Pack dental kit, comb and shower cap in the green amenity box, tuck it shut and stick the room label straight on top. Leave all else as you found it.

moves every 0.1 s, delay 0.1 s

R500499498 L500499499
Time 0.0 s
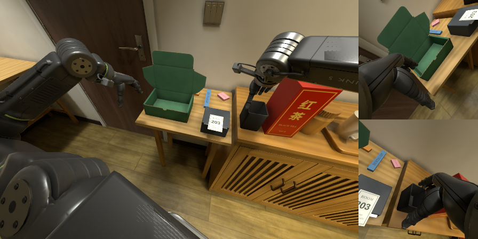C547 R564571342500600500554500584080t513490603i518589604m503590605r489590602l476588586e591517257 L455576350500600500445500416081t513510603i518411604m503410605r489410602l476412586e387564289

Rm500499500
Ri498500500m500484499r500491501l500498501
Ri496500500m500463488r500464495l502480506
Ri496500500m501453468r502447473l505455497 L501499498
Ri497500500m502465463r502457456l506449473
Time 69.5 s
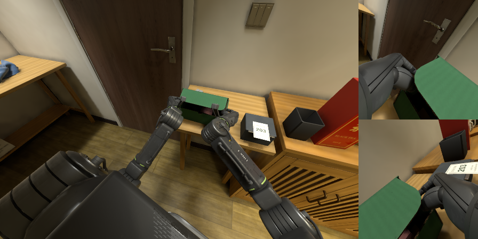C547 R554603360499538592600500501000t511533604i514544606m506538553r491536547l482535543e567606257 L504602380563538568573500432000t511467604i514456606m506462553r491464547l482465543e450625285

Lt504469483
Rt504533482i507468478
L499501499
R500499499500500500500
hold
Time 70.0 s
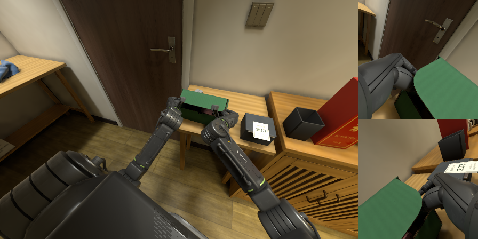C547 R554603360500538592600500500000t512532604i514542605m506538553r491536547l482535543e567606257 L504603380563538568573500432000t511467604i514457606m506462553r491464547l482465543e450625285

hold
R500500499
Rt504529485i506472483
Rt501513496i502488495
Rt500499500i500501500
Rt500499500
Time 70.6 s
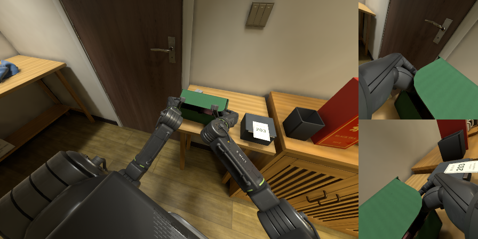C547 R554603359500538593600499500000t512531605i514544606m506538553r491536547l482535543e567606257 L504603380563538568573500432000t512467604i514457606m506462553r491464547l482465543e450625285

Rt500499500i500501500 Lt505469483
Rt500499500i500502500
Rt500496500i500505500
Rt500494499i499509499m500499504r500500501l500499501
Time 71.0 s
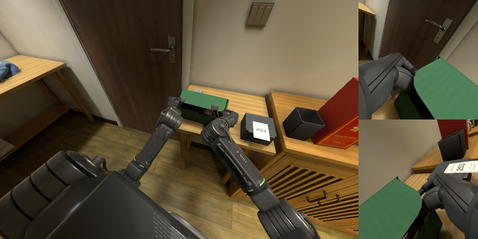C547 R554603359500538592600500500001t512528605i514546605m506538553r491536547l482535543e567606256 L503603380563538568573500432000t512467604i514457605m506462553r491464547l482465543e450625285

Rt501494499i499507499m500497505r500498505l500498504
Rt501498500i499504500m500500505r500499504l500499503
Rt500502501m500500502r500499506l501499505
R499499494499499500500m500500502e496506495
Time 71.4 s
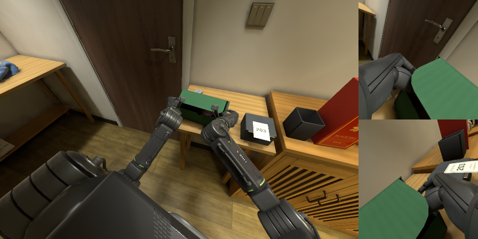C547 R554603359500538592600500500008t512524604i513553605m506537558r491535552l481533546e567606256 L503603379563538568573500432000t512467604i514457605m506462553r491464547l482465543e450625285

R498499487t500499500i499503500m500500502r500499504l501500503e492513488 Lt505468482i507534477
R498495481498496498500t500492500i499508500e496515484
R500491480497493495500t501486500i500513500m500500502l500500501e502514483
R502487485495488492500t500483500i500517500e508510485
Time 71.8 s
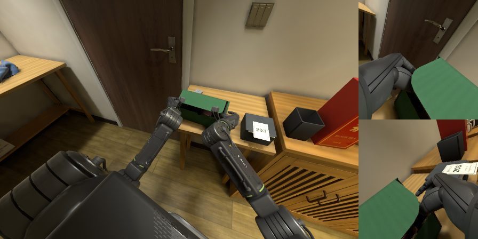C547 R553602355497540591600498504018t512518605i512561605m506536560r491534555l482533549e566610252 L503603379563538568573500432000t512467604i514457605m506462553r491464547l482465543e450625285

R505484490493485490500t500485500i500515500m499500502
R506482493493482488500
R507480495493481487500
R507480495492481487500e535484498
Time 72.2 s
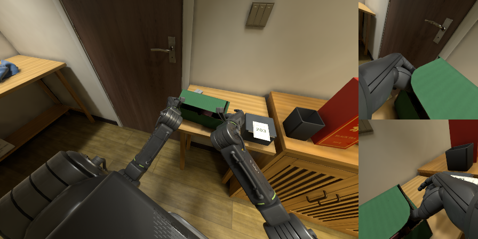C547 R555597352486549586596486523039t512504605i512575605m505536562r491534556l482533550e573610249 L503603379563538567573500432000t512467604i514457605m506462553r491464547l482465543e450625285

R506480495492481487500e538479500
R506480495492481487500e538476500
R506481495492481487500e536475500
R506481495492481487500
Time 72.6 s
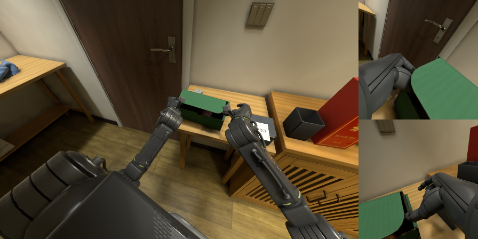C547 R556591350477559577586476545040t512503605i512576605m505536562r491534556l482533550e585603249 L503603379563538568573500432000t512467604i514457605m506462553r491464547l482465543e450625285

R506480495492481487500
R506480496492481487500
R506480496492481488500
R502482498491481487500
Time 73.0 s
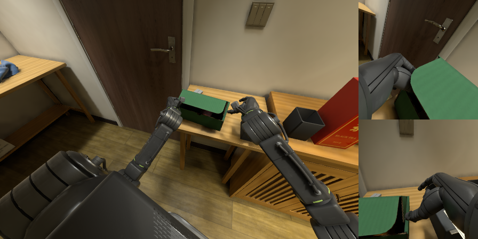C547 R558585349471570565570469564040t512503605i512576605m505536562r491534556l482533550e594594249 L503603379563538567573500432000t512467604i514457605m506462553r491464547l482465543e450625285

R496484500490482487500 Lt506468482
R485488506490483486500
R475491512489485485500e496468526
R463495518488487484500e489458535
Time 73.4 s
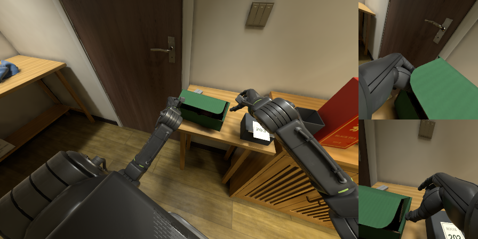C547 R554581350471581551551468580040t512503605i512576605m505536562r491534556l482533550e597585254 L503603379563538567573500432000t512467604i514457605m506462553r491464547l482465543e449625285

R455499522487489483500e483445541
R450501524487490482500e475437543
R448502525487490482500e466433542
R448502525487490482500e455435539
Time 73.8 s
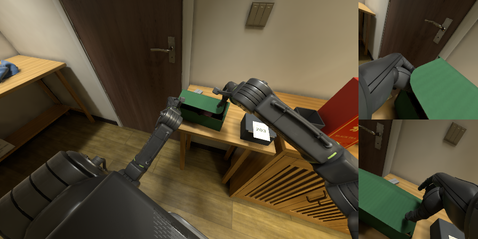C547 R539582358483592535534472590040t512503605i512576605m505536562r491534556l482533550e589566267 L503603379563538567573500432000t512467604i514458605m506462553r491464547l482465543e450625285

R448502525488490482500e445438535 Le499497499
R453501523489491483500e442448527
R460501519491493486500e443464521
R474500513494495491500
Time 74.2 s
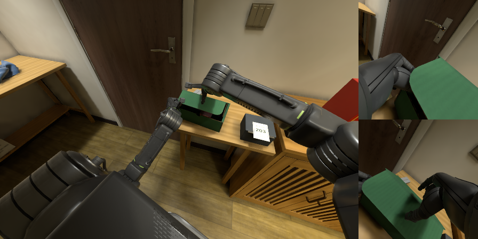C547 R524584365499598520519480596040t512503605i512576605m505536562r491534556l482533550e572548278 L503604379563538567573500432000t512467604i514458605m506462553r491464547l482465543e450625284

R486499506
R495499501499499498500 Lt507467481
R499499499
hold
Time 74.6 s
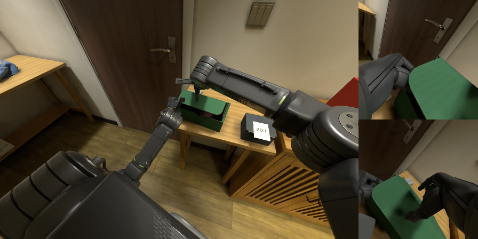C547 R520583367503598517516483597040t512503605i512576605m505536562r491534556l482533550e566546279 L503603379563538567573500432000t513467604i514458605m506462553r491464547l482465543e450625285

hold
R499502498500503500500t500498500i500502500
R498505497499506501500
R496509496498509501500
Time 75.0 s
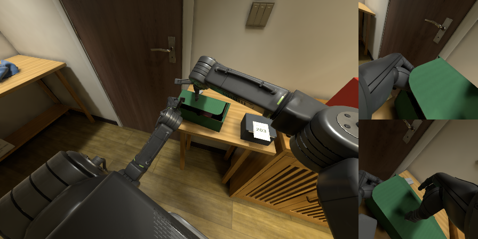C547 R520584367503599517518483597042t512502605i512577605m505536562r491534556l482533550e565546279 L503603379563538567573500432000t513467604i514458605m506462553r491464547l482465543e450625285

R496511496497511501500 Lt505474488i505526485
R496508496498509500500 Lt501491497i501510496
Lt500501500i500499500
Lt500501500
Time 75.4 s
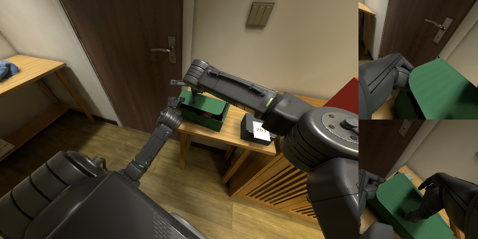C547 R519587366504599514528485595043t512501605i512577605m505536562r491534556l482533550e561547280 L504603379563538567573500432000t512469604i514457606m506462553r491464547l482465543e450625285

R500500498 Lt500501500i500498500
Lt500502500i500498500
Lt500505500i499493500m500500501r500501501l500500501
Lt500506500i499491500m500501504r500501504l500501503
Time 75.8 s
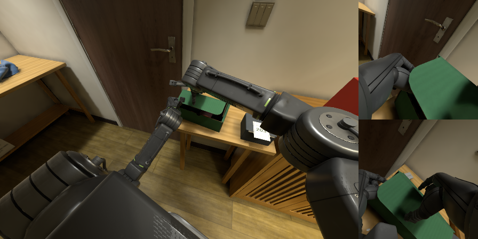C547 R519587366504599514529485595043t512501605i512577605m505536562r491534556l482533550e561547280 L503603379563539567573500431001t512472605i514453606m506462553r491464547l482465543e450625285

Rt500500499 Lt500503500i499494500m500501503r500501503
Lm500501506r500501506l501501504
L500499498t500499500m500500504r500501504l500500503
L496498494r500501504
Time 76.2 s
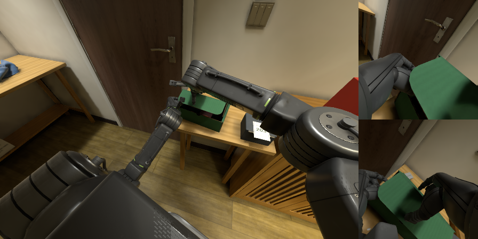C547 R519587366504599514529485595043t512501604i512577605m505536562r491534556l482533550e561547280 L503603379563539567573500431007t512475605i513447606m506464559r491466553l482466548e450625285

L492497489500500501500t500502500i499498500m500500502r500500502l500500501
L487496485500504502500t500508500i499492500
L484495485499509503500i500493500m499500502l500500501
L484494489499515505500
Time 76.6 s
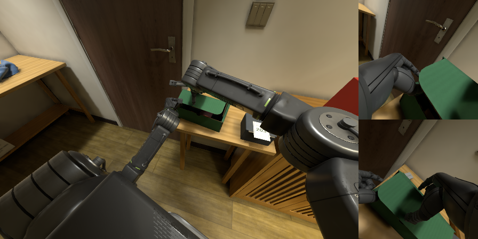C547 R519587366504599514529485595043t512501604i512577605m505536562r491534556l482533550e561547280 L500602375565540565570501429015t512480605i512441606m506463561r492466555l482466549e444625282

L485493493499518507500m500500501e449482510
Rt500500501 L487493496499521508500l501501500
L487492497499522508500l501501501
L488493497499523508500
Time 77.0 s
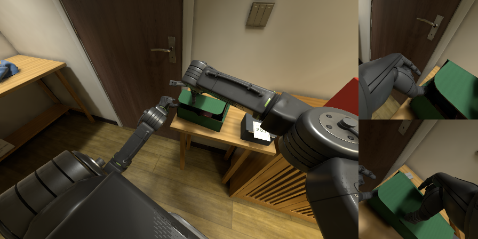C547 R519587366504599514529485595043t512501605i512577605m505536562r491534556l482533550e561547280 L496601373574547549553505415018t512482605i513440606m505463562r492466555l482467550e428618286

L488493496499523508500
L488493497499523509500
L489493498499522509500
Rt501500499 L493493502498522509500
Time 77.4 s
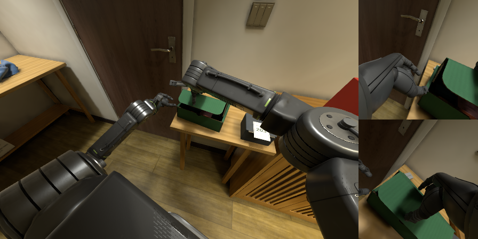C547 R519587366504599514529485595043t512501605i512577605m505536562r491534556l482533550e562547280 L492600372579555528528508404018t512482605i513440606m506463562r492466556l482467550e411605290

L498495505498522508500e467445526
L504496511498523508500
L509498516499523508500
L513499521499522508500
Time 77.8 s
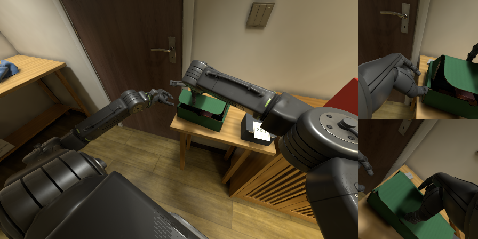C547 R519587366504599514529485595043t513501604i512577605m505536562r491534556l482533550e562547280 L493599374578563506502507400018t512482605i513440606m506463562r492466556l482467550e402587300

L514500525499521509500
Rt500500501 L514501527499520509500
L516501527499521509500
L518501526499522509500
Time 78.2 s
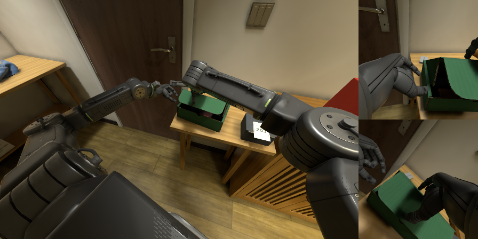C547 R519587366504599514529485595043t513501605i512577605m505536562r491534556l482533550e562547280 L497600383570570487478505403018t512482605i513440606m506463562r492466556l482467550e408579313

L521501524499522508500
L520501520499520507500
L517500515499517506500
L511499509500511504500
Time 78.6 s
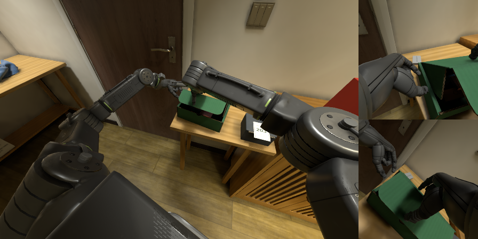C547 R519587366504599514529485595043t513501605i512577605m505536562r491534556l482533550e562547280 L503601390559575471455500411018t512482605i513440606m506463562r492466556l482467550e423584322

hold
hold
Rt499500499
hold
hold
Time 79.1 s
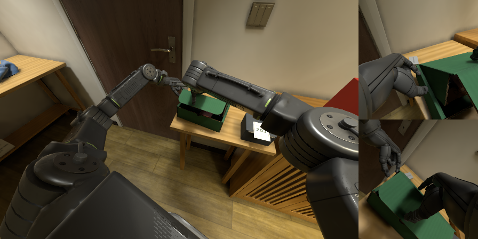C547 R519587366504599514529485595043t512502604i512577605m505536562r491534556l482533550e562547280 L504601391556576468451500413018t512482605i513440606m506463562r492466556l482467550e426584324

R502500498501498500500t501500500
R502501497502497500500 L501500498
L504503495500499501500
L507507493501498501500
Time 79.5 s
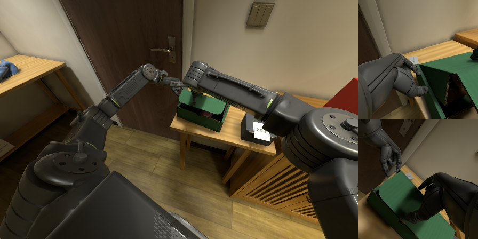C547 R519587365504599515526484595043t513502604i512578605m505536562r491534556l482533550e563547280 L504601391556577468451500413018t512482605i513440606m506463562r492466556l482467550e426584324

Rt499499500 L509510491
R501499498501500500500t499500500i500499500 L508511492501498500500
R501500498504500499500 L507510493
R502501499507500498500i501498500 L505508495
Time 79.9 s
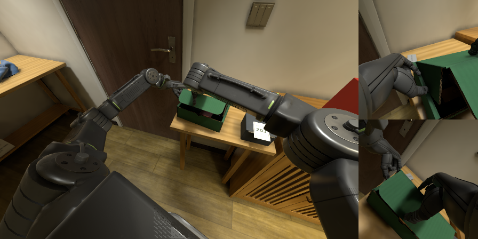C547 R519587365504598517526483595043t513501604i512578605m505536562r491534556l482533550e564548280 L507605389556577470453500412018t513482604i513440606m506463562r492466556l482467550e426585323

R502504499512500496500i500499500 Lt499500500
R503507500516500495500t500504500i500497500
R503510501520500495500t500508501i500492501e510520498 Le502503500
R504511502521500495500t501523499i501478499m500500498r500500498l501500498e509529498 Lt498501500e501502500
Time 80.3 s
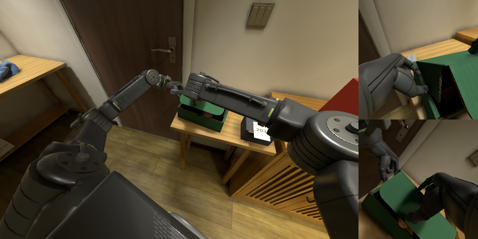C547 R520589366509594532525466591040t512503604i513575605m505536562r491534556l482533550e567550280 L507605389557577471454501411017t514481604i513439606m506463562r492466556l482467550e426586323

R504512502521500495500t501514500i501486500m501500497e509535496 Li499500499
R505512501521500494500t500506499i500495499r500500497e506536496
R505511501522500494500t500506499i500494499r500501498e503536496 Lt497501501
R504511500522500494500t500507499e502537494 L503506498t497500500
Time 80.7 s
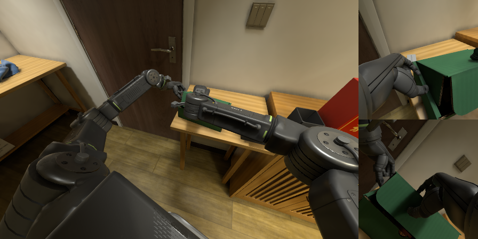C547 R521592368515583554522444580022t513515604i513563605m506536559r491534553l482533548e570561278 L507605389557577471453500411017t515481604i513439605m506463562r492466556l482467550e426585324

R503510500520500495500e501536493 Lt499493499i501507499m500500499r500500499l500500499
R503509499517500496500t500508499i500494499e500532493 Lt499486497i502514497m500500497r500500497l500500498
R503506500512500497500i501494499e498524495 Lt499482495i502518495l501500498
Rt502507499 Lt499489497i501514497m500500497l501500498
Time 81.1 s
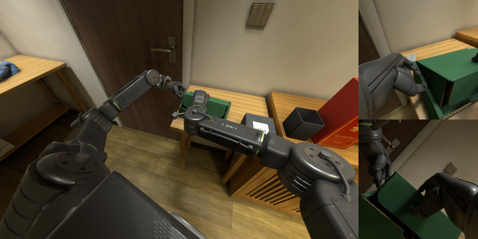C547 R522594368519570569518429567018t512518604i513560605m506536559r491534552l482533548e570571276 L507605389557577471454501411001t514469602i514448603m506463560r492466553l482467548e426585323

Rl500501499 Lt499500500i500503500m500500497r500500498l501500498
Rm500500499r500500499 Lt499508503i499494503r500500498
Rm500500498r500500498l500501499 Lt499510503i499492503m500500497r500500498l500500498
Rm500500498l500500498 Lt499511503i499491503r500500498
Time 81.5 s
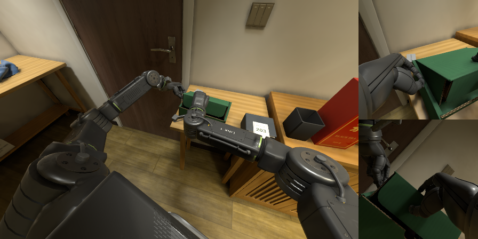C547 R522594368519568571518427566017t512518604i513560605m506537558r491534551l482534547e570573275 L507606389557577471454500411000t514467601i514453602m506463556r492466551l483467546e426586323

R500503499501499500500t502505500i500494499l500500499 Lt499511503i499490503m500500499r500499499l500499499
R500506498502498500500e501509497 Lt499510503i499490503m500500502l500499500
R500511496503497499500m500500501r500500501e502516494 Lt499509502r500499501l500500501
R500515495502497500500t502506499i501493499l501500501e501523492 Li499491502m500500503r500500502l500500502
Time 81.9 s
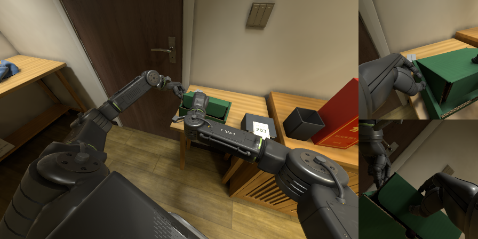C547 R522596367518567572517426565017t512519604i512560605m506536557r491534551l482534546e571575275 L507605389557577471454500411004t513473603i514450603m506463557r492466550l482466546e426585323

R499516493497498501500t501503500i501496500e500524491 Lr500500502
R497515492490499503500t499500500i501500500m500500499r500500499l500500499e498518494 Lm500500502r500500502l500500502
R497513491483499504500t499499500i500501500r500500499l500500499 Lt500506502m500500502
R496514491480499504500t499499500i500501500 Lr500500501
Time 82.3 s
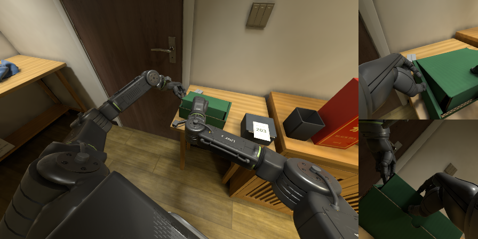C547 R521601365516573567517431571019t512518604i513563605m506536557r492534551l482534546e571581272 L507605389557577471454500411007t513475603i514448604m506464559r492466553l482467548e426585323

R496515491481499504500t500497500i500501500
R497517493484500503500t500496500i500501500 Lr500500501
R498517495488500503500t500497500 Li499494501m500500501
R499516497492500502500
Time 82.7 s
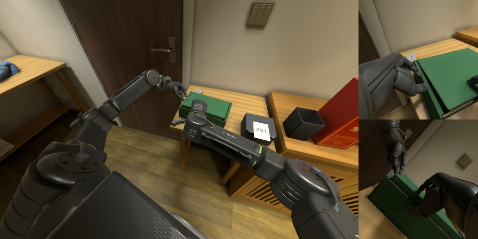C547 R520606362512585552519447583024t512515604i512567605m506536557r492534550l482534546e570581272 L507605389557577471454500411010t514477604i513444605m506464560r492466554l482467548e426585323

R500508497495500501500i501497500 Lt499505501l500500501
R501496497 Lt498506501i499495501r500500501
R510487491i501496499 Lt498508501i499493501m499500501
R525485482500501500500i500496499e529494491 L502502497
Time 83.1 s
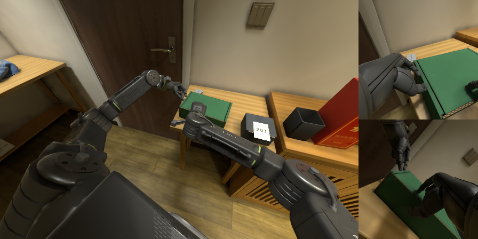C547 R520607361511587548520451585024t512514604i513564605m506536557r492534550l482534546e571581272 L507605389557577471454500411011t514477604i513443605m506464561r492466555l482467549e426585323

R541487472t500505500i500496500m499500506r500500505l500499505e543496483 L502496498499500501500t498509501i499492501
R552490466501502500500e552498474 L503485499499499502500t499506500i499493501m500500501
R557492462501502500500i500497501r500500504e554499468 L503474503497497504500t500491500i500506500l501501501
R558493460501503500500t500504500i500497500e553499463 L505469508494494508500t500485500i500513500
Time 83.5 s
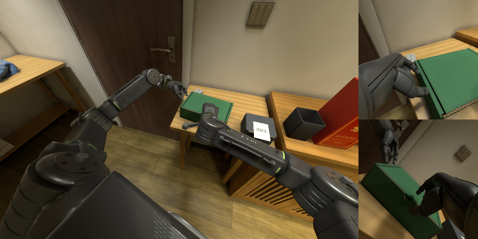C547 R534603351512587549521450584017t512518604i513561605m505536562r492534555l482533550e586580264 L508602389555578470454498411021t512484605i512436606m505464562r492466555l482467550e426584324

R559494460t500504500i500496500e551497459 L506470512492492511500i501514500
R560495460500503500500t501508499i501492499m500500499r500500499l501500499e549495455 L507472514492491513500t501491498i501509498
R560495460500503500500t500501500i500499500m500501500r500499500l501500500e546493452 L505478511494493511500t503479492i504521492m500500498r500500498l500500498
R560494460500503499500t500506499i500494499r500500499l500500499e543492449 L503486506496495507500t501495498i501507498m500500499r500501500l500500499e514485511
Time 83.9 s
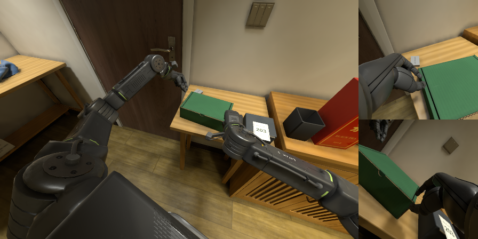C547 R554602338513586549523449583009t513524604i513555605m505536562r492534555l482533550e603579250 L509594393548581467464485408000t513466603i515454603m505464562r492466555l482468550e433577330

R559493460501503499500t500498500i499501500m500500501r500500501l500500501e539491445 Lt501489496i501512496m500500498r500500499l500499499
R559493460501503499500l500500501e535489442 Lt500497499i499504499m500500497r500500498l501500498
R555494463501503500500l501500500e530488443 Lt500502501i500499501l501500498
R548495467501503500500e523487449 Lt500505502i499495502m500500502r500500502l500500502
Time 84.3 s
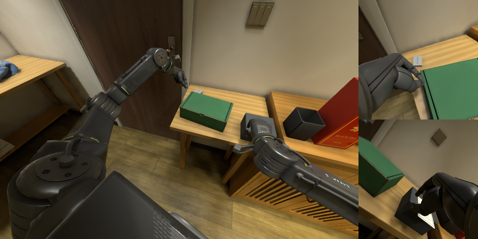C547 R573600326515586549525448582011t513523604i513556605m505536563r492534556l482533551e615576231 L509592394547582467466482408000t513466603i514456604m505463559r492466553l483467548e434575331

R536496476 Lr500500502l500500502
R521498485 L500499499m500500502
Lm500500501r500500501l500500501
hold
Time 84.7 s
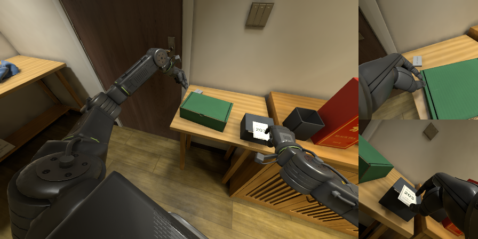C547 R582599320516585550527448581011t513522604i513556605m505536563r492534556l483533550e619573221 L509592394546582467466482408000t513470605i513452606m505464562r492466555l482467550e434575332

hold
hold
R500504501
R501510504
R503517509
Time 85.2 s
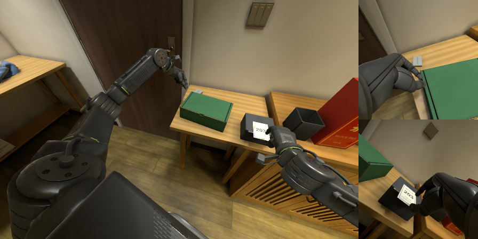C547 R582600320516585550527448581011t513522604i513556605m505536563r492534556l483533550e618574222 L509592394547582467466482408000t513470605i513452606m505464562r492466555l482467550e434575332

R504521511500499500500
R504518512
R504512511
R503505507
